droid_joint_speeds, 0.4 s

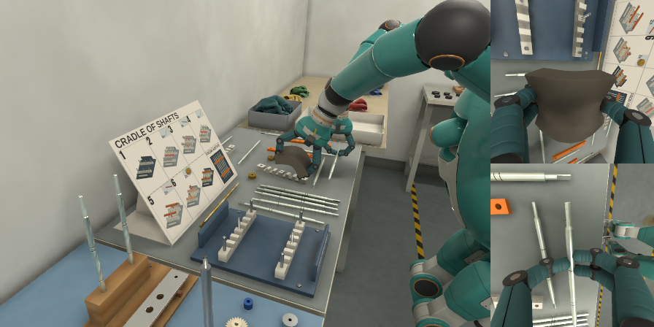R joints 123 55 -120 106 110 -54 -118, 448 -157 62, -9 0 -100, -100 0 9, 3, tips 0 -11 130, 12 8 130, -12 9 130. L joints 135 71 -122 117 -101 51 77, 542 216 174, 45 1 -89, 89 1 45, 60, tips 0 40 146, 12 -38 147, -12 -37 147. Torso joints 438. Base. Camera 370 991 554, 33 -84 -43, -93 -37 1

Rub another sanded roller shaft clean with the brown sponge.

[0.05, 0.05, -0.16, 0.26, -0.43, 0.22, 0.35, 1.00, 0.000, 0.000, 0.000, 0.000, 0.000, 0.000, 0.000, 0.000, 0.000, 0.02, 0.02, 0.14, -0.76, 1.02, 0.41, -1.20, 0.61, 0.000, -0.037, -0.003, 0.000, 0.033, 0.000, 0.000, 0.032, 0.000, 0.000, 0.000, 0.000, 0.000]
